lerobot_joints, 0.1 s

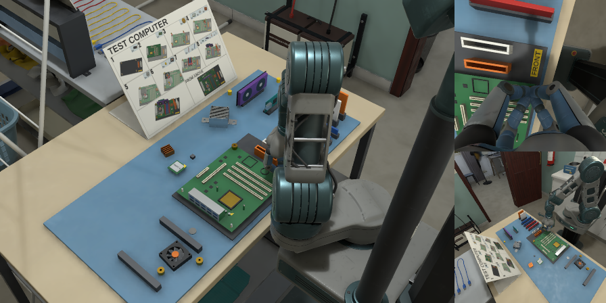R joints -61 111 11 137 0 32 166, 312 -59 59, 0 0 -100, -81 58 0, 0, tips 0 -9 155, 9 0 155, 0 9 155, -9 0 155. Torso joints 579. Base. Camera -167 724 1070, 46 -52 -72, -75 -66 1
{"j1.pos": -61.1, "j2.pos": 110.9, "j3.pos": 10.6, "j4.pos": 136.9, "j5.pos": -0.1, "j6.pos": 32.5, "j7.pos": 165.9, "grip.pos": 0, "thumb_x.pos": 0.0, "thumb_y.pos": -9.3, "thumb_z.pos": 155.1, "index_x.pos": 9.0, "index_y.pos": 0.0, "index_z.pos": 155.3, "middle_x.pos": 0.0, "middle_y.pos": 9.3, "middle_z.pos": 155.2, "ring_x.pos": -9.3, "ring_y.pos": 0.0, "ring_z.pos": 155.4, "t1.pos": 579.4, "forward.pos": 0.0, "left.pos": 0.0, "turn_left.pos": 0.0}

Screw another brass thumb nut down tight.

{"j1.pos": -60.8, "j2.pos": 110.6, "j3.pos": 10.5, "j4.pos": 137.2, "j5.pos": -0.1, "j6.pos": 32.3, "j7.pos": 167.0, "grip.pos": 0, "thumb_x.pos": 0.0, "thumb_y.pos": 15.6, "thumb_z.pos": 137.1, "index_x.pos": -29.5, "index_y.pos": 0.0, "index_z.pos": 123.0, "middle_x.pos": 0.0, "middle_y.pos": -28.4, "middle_z.pos": 124.0, "ring_x.pos": 29.7, "ring_y.pos": 0.0, "ring_z.pos": 122.9, "t1.pos": 578.2, "forward.pos": 0.0, "left.pos": 0.0, "turn_left.pos": 0.0}
